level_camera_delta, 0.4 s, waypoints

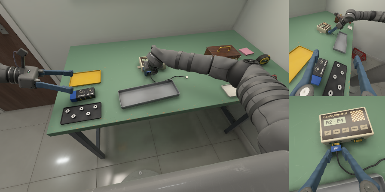R 35 572 621, -9 86 51, 98 -1 20, 35. L -333 420 402, 85 45 27, 38 -17 -91, 124. Camera 598, 0 80 60, 100 0 0

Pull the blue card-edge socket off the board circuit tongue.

R535346489496485499480 L500500500
